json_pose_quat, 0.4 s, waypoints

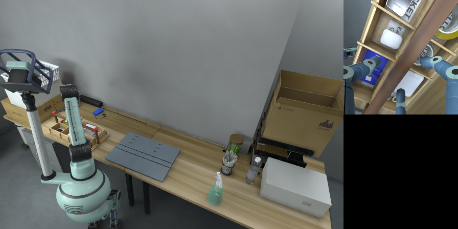R 422 264 147, 0 0 -100, 92 -40 0, 76, tips 0 -46 147, 40 23 146, -40 23 147. Base. Camera -970 -589 1329, 80 2 -60, 6 -100 4
{"arm": {"position": [0.422, 0.264, 0.147], "rotation": [0.000, -0.836, -0.549, 0.002], "gripper": 0.076, "thumb": [0.000, -0.046, 0.147], "index": [0.040, 0.023, 0.146], "middle": [-0.040, 0.023, 0.147]}, "base": [0.000, 0.000, 0.000]}

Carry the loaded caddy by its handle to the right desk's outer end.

{"arm": {"position": [0.419, 0.265, 0.134], "middle": [-0.039, 0.023, 0.147]}}
